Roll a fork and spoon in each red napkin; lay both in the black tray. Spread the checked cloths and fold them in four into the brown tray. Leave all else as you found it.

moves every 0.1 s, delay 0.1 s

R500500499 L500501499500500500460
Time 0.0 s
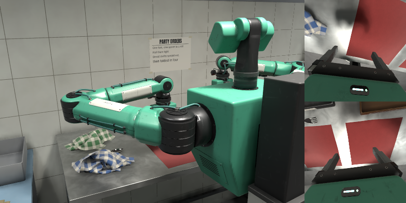C516 R592601584500600500587500549110e682560568 L511614520500600499587500549110e431569474

L496501502500502500460
L489501508500505501460
L479501515500510502460
R500501499 L471501521501514503477
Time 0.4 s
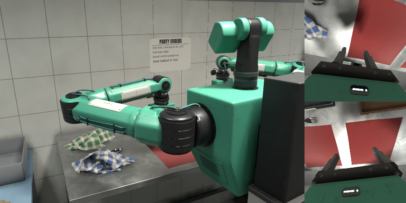C516 R592601584500600500587500549110e681560568 L509615522500600499589501546057e430570473

L467502525501516503500
L466502526501516503500
L466502526501516503500
L466501526501517504500
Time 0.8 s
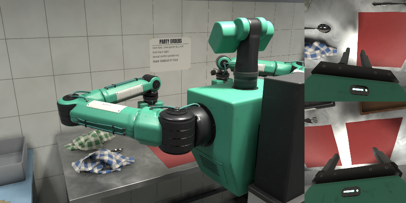C516 R592601584500600500587500549110e681560568 L493615534496600501597504522034e429571470

L466501526500517504500e500497500
L466501526500516504500e500496500
L467501526501516503500e500498500
L466501527501517503500e501500502
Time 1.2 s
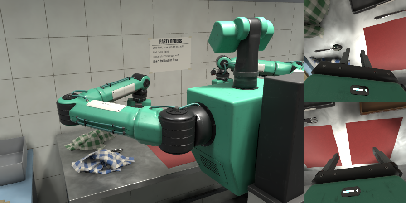C516 R592601584500600500587500549110e682560568 L480616544492600502600508501034e428570470

L467501526501516503500e501498502
L467502526501516504500
L467501526501516504500
L466501527501517503500
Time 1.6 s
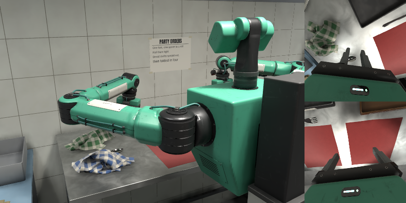C516 R592601584500600500587500549110e682560568 L466616556489599505596512477034e429570471

L466501527501517503500
L467502526501516504500
L467503527501516504500
L467505527501517503500e507498511
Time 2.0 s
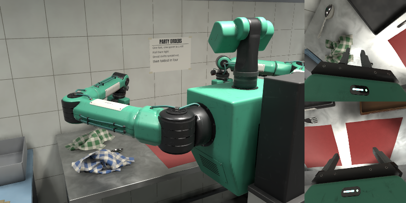C516 R592601584500600500587500549110e682560568 L449617570485598509586517451034e431570474

L468507526502516503500
L468509526502514503500
L470512526502513503500
L470516526503513503500
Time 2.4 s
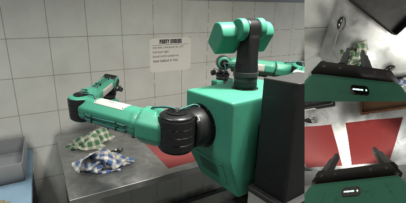C516 R592601584500600500587500549110e682560568 L435620581485598514572521433034e435571480

L471518526503512502500
L471519526503512502500
L475518523503510502500
L481514517503508502500
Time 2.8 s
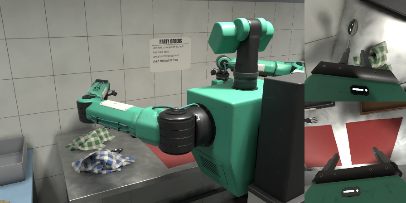C516 R592601584500600500587500549110e681560568 L423627591485597519559524423034e440576488

L489508510502505501500
L496503504
hold
hold
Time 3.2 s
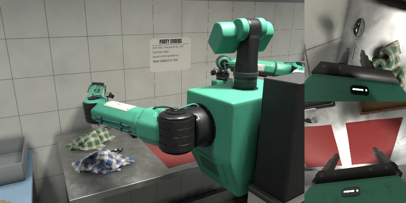C516 R592601584500600500587500549110e681560568 L418631597486596523553527419034e445578493

hold
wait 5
R498501498500500501500
R494501495498501502500
R489502491496502504500
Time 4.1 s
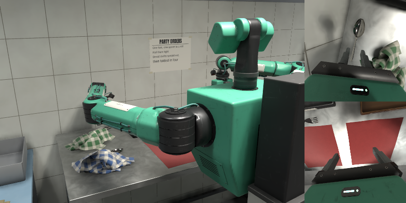C516 R591601584499600500587501548110e681560568 L418631597485596523553527420034e445578492

R482503488494503506500
R476503484491505508500
R471502480488507510500e492499505
R466500476485508512500
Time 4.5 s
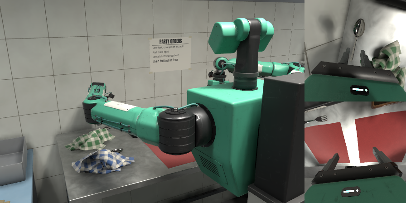C516 R582602579489599489589514542110e679561570 L418631597485596523553527420034e445578492

R460497472482510513500
R456495470479512513500e484506509
R452490469476514513500e484505509
R449483467472517513500e484507509
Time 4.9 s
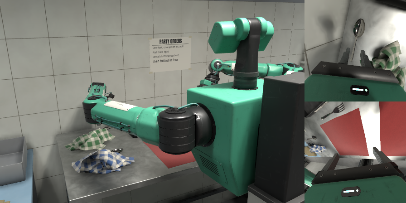C516 R567601569470591470590537524110e674562573 L418631597485596523553527420034e445578492

R446477468468520512500e481510510
R445472472463521510500e481511510
R445467478460522508500e479513510
R444463486456525506500e476517510
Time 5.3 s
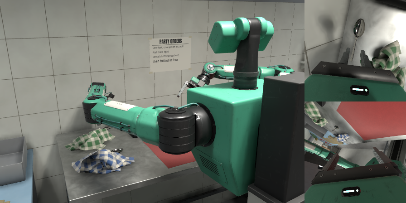C516 R541590556441558443580552471110e666566577 L418631597485596523553527420034e445578492

R444463496452526503500e477518509 Le501497501
R446465507448526500500e476520509
R447471518445526497500e475522507 Le501501501
R449478529443527494500e475523506
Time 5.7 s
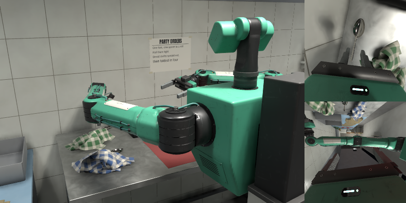C516 R520576555420519443560521423110e656572581 L418631597485596523553527420034e445577492

R454492536442526491500e475524505
R457507543440525489500e474525504
R461524545438524486500
R467539542439524484500
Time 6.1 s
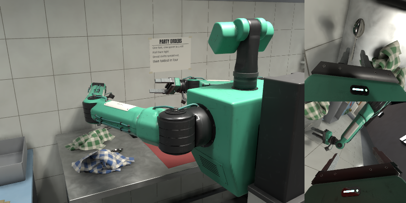C516 R497573573402491480521433429110e645582584 L418631597485596523553527420034e444578492

R473555536440524482500
R480565528444524481500e473529497
R487569520448524478500e475525497
R495569512454522476500e475518497
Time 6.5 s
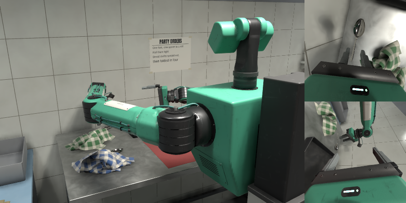C516 R487592587401510511490401495110e634592584 L418631597485596523553527420034e444577492

R502562504463520476500
R508554500469518474500
R514543497476516474500e478495500
R518533496481514474500
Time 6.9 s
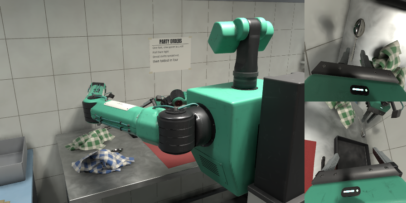C516 R488622590421558521465430562110e624596583 L418631597485596523553527420034e444577492

R522525496485511474500
R524516495488509475500
R525509494490508477500
R525504493492506478500
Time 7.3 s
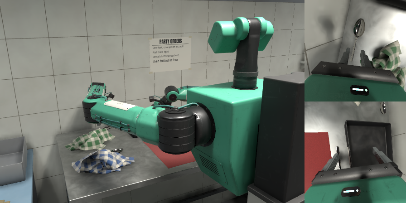C516 R497631588451586515457461582110e617592584 L418631597485596523553527420034e444577492

R524500493493505480500
R522496492494504482500 L501500499
R521495492495503483500
R519494493495502485500
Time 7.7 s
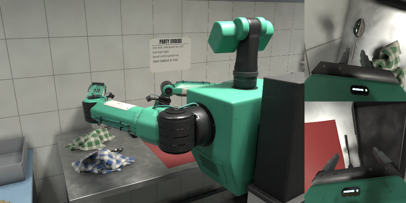C516 R506631585475597508455481587110e611585584 L418631597485596523553527420034e444577492

R516494494496502488500
R514493495497502490500
R511495494497501492500
R508496496498500494500
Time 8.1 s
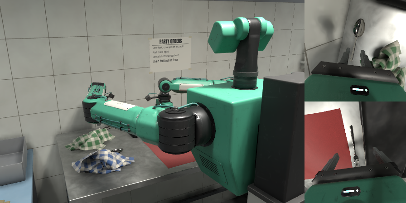C516 R513628582496600501456497590110e608581584 L418631597485596523553527420034e444577492

R505498498
R503499499500500499500
hold
hold
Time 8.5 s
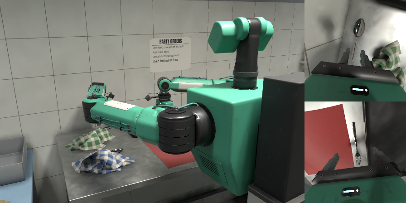C516 R515627582500600500456500590110e607580583 L418631597485596523553527420034e444577492

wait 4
R501501498
hold
hold
hold
R500504500500501500460 L501502500500500500490
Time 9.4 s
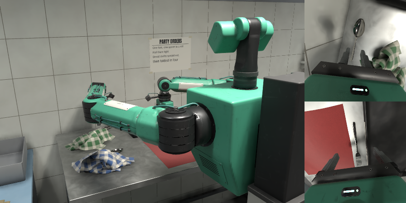C516 R515627581500600500456500590110e607580584 L418631597485596523553527420034e444577492

R499508501500501500460 L501505501
R499511501500501500460 L500508503
R500511501500501500460 L500510504499500500500
R500510501500501500460 L500511504
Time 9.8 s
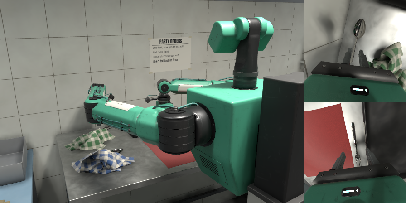C516 R514630582500600500457500590066e607582583 L418633597486596523553527420024e446578494

R500509501 L500511504
R500509500 L500511504500501500500
R500510499 L500511503
R501512499 L501510502500500500500
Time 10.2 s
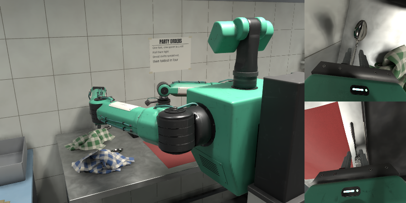C516 R514634582500600500458500591026e607584583 L417638600486597522552526419024e450580498

R501515500 L500511500
R501517500 L500509500
R500517499 L501507500
R500513499 L501503499
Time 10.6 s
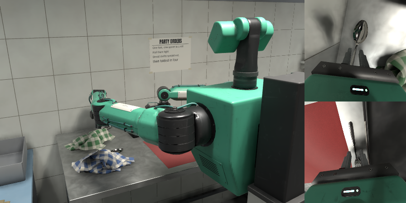C516 R514641582500600500458500591026e607587583 L417642601486597522552526419024e452583499

R501510499
hold
hold
hold
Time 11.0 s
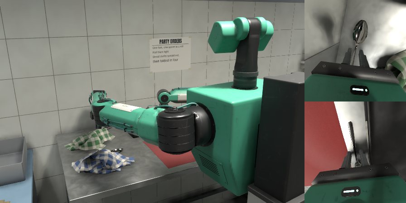C516 R514644582500600500458500591026e607589582 L417643600486597522552526419024e452583499

R500501500500500500494 L501501499500500500494
L501502499
R501501499500500500494 L501502499500500500494
hold
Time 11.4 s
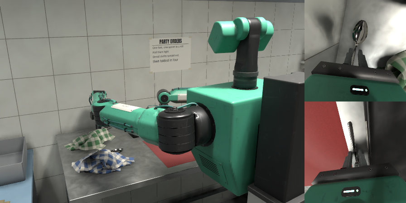C516 R514644583500600499458500591015e607589582 L417643600486597522552526419012e452583500

R501501499501500500495 L501500499500500500496
hold
R500501500500500500497 L501501499500500500497
hold
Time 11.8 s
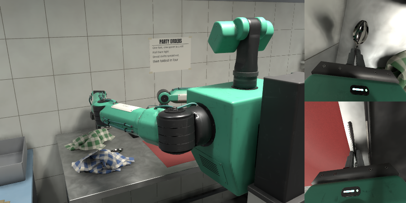C516 R514644582500600500458500591007e607589582 L417643600486597522553526419006e453583500

hold
hold
R501495499500500500497 L501495498
R502488499 L502488497500500500504
R505481498 L503480496
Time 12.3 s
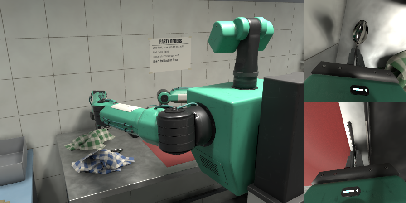C516 R514643582500600500458501591007e607589582 L417643600486597521552526419006e452583499

R509477497 L506475495
R514478496 L508475493498501499500
R518480495 L511475491497502498500e495485497
R521482495 L514477490496502497500e496484496
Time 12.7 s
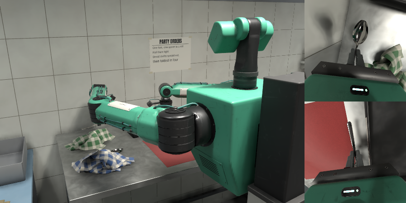C516 R518634581500600500458500591007e610585584 L419633599487597521552525418006e449579497

R521483494e517490503 L514478490496502497500
R518486495e517489503 L512482491497502498500
R513491496e512492502 L509487494498502499500
R507496497e504500500 L504495496
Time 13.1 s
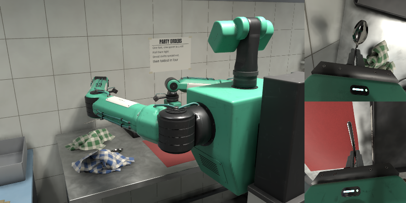C516 R526627580500600500458500591007e618581585 L425623595491598516550519416006e446573494

Re502500500
hold
hold
hold
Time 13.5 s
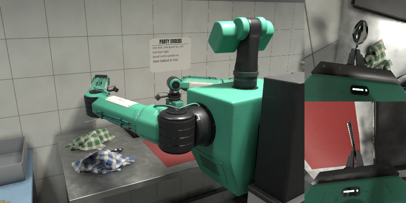C516 R528626579500600499458500591007e620581585 L426622594491598515550517415006e446572494

hold
R505500499 L509500493
R511501499 L517500486
R517500498 L527498478499501499500
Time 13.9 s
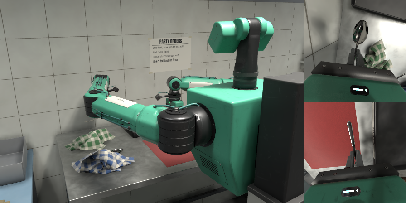C516 R528626579500600499458500591007e620580585 L427622594491598515550517415006e445572493

R521500497 L534498473
R523501497 L537499472499501499500
R523501497 L538499471499501499500
R523501498 L538499471499501499500e488499482
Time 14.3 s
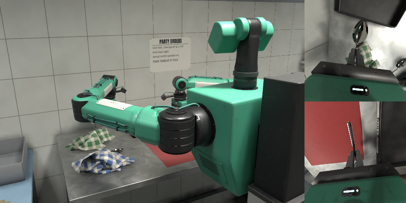C516 R535626578500600500458500591007e628581585 L438621585491599515549517414006e436573483

R523500497 L538499471499502499500e490498484
R523500497 L538499471e492499487
R523501497 L538499471499501499500e494501490
R522501496 L537499472499501499500
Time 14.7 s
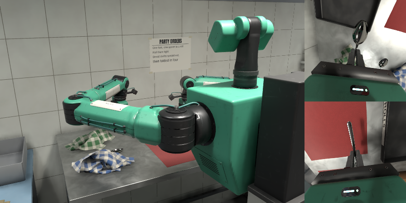C516 R546626577500600500458500591007e638581585 L456620571492599514547516413006e431572475

R521501494 L538500473499501499500
R520501492 L539501474498501499500
R519501490 L539503475498501499500
R518501488 L540505476499501499500
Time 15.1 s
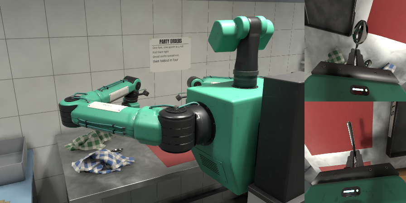C516 R555626575500600500458500591007e647581583 L472620559493599513546514412006e430573472

R517501487 L541506478499501499500
R517502485 L541506480499501499500
R516502484 L542508480
R515502483 L541508480499501499500e507496513
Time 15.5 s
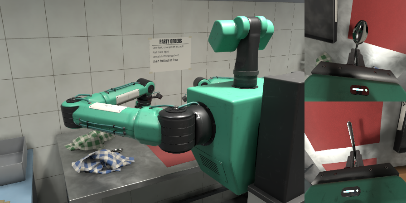C516 R562626570500600500458500591007e654581581 L487622551494599512545513412006e431575474

R514502481 L541508480e509495516
R514502481 L541507480500501499500e511499517
R514502482e511496497 L541508480500502500500
R514502482e511495497 L541507480499502500500
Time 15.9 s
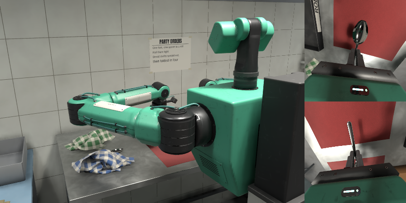C516 R569627562500600500458500591007e659582580 L507625542495599511544512411006e435574480

R514502481e511499497 L541508480
R514502480 L540510481499501499500
R514502482 L538511482
R511502485 L537514481
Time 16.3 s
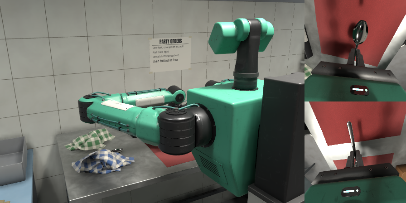C516 R575628554500600500458500591007e663581578 L524629533495599510542511410006e442576490

R508501489 L533516483
R504501494 L523517488500501499500
L513518493
L505516496
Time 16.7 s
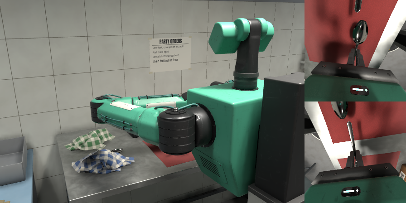C516 R578628549500600500458500591007e666582577 L538635527496599510541511410006e450581498

L501513498
L500512499
L500510499
L500506500
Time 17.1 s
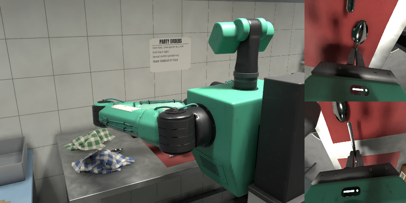C516 R578628549500600500458500591007e666582577 L539641526496599510541510409006e451585498

hold
L500501499
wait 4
L499501499
hold
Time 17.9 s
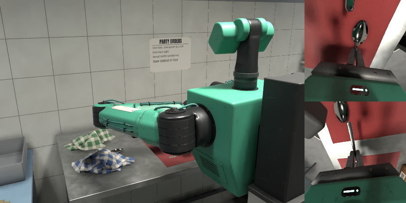C516 R578628549500600500458500591007e666582577 L539643526496599510541510409006e451586498

hold
hold
L500501499500500500528
hold
hold
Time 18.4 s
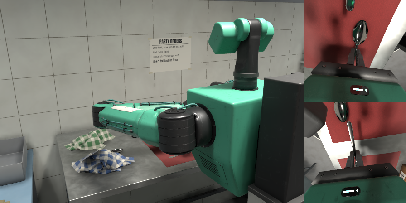C516 R578628549500600500458500591007e666582577 L539643526496599510541510409006e451586498

hold
hold
hold
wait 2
L499496498
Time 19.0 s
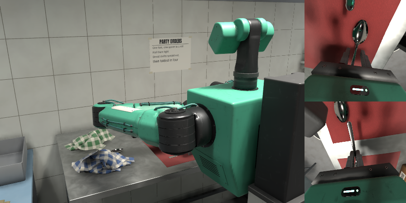C516 R578628549500600499458500591007e666582577 L539643526496599510541510409034e451586498

L498488497499500500500
L493482495
L486479490498500499500
L479481484
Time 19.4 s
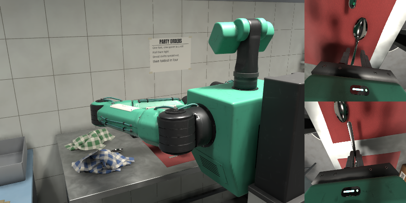C516 R578628549500600499458500591007e666582577 L537637525496600508541509409034e450583497

L473486480498500499500
L469491477497500499500
L468494476497500499500e471494463
L467495475497500499500e474494461
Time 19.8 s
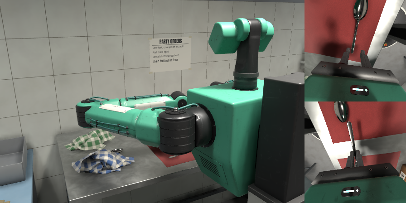C516 R578628549500600499458500591007e666582577 L525631516498600505541505409034e439580486

L467495474497500499500e475495458
L471496478497500499500e480497462
L478497484
L487499489499500500500
